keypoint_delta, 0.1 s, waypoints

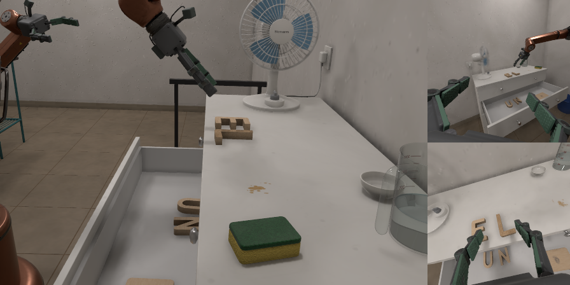R -5 205 975, 67 75 0, 0 0 -100, 85. L -554 124 1474, 91 7 -41, -41 34 -85, 138. Camera 678, 1 35 94, 100 -3 0

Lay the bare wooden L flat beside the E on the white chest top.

done
